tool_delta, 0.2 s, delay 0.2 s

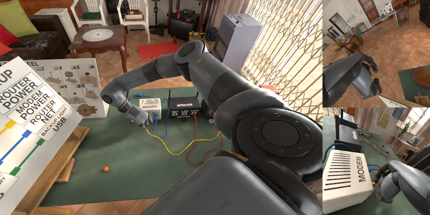R -78 583 389, 13 98 15, 83 -3 -56, 0, tips 14 40 107, 24 51 110, 6 45 67, -13 42 60. L -565 116 26, -1 99 10, 91 -3 42, 7, tips 17 -30 107, 25 -62 109, 6 -44 75, -13 -40 67. Base. Head -35 50. Camera 616, 0 77 64, 100 0 0

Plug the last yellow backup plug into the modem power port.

R495504490500500500500t503495500i501506497m500499506r500499505 L499499500500500500501t501501500i500500500m500500500r500500500 B500500500 E500500
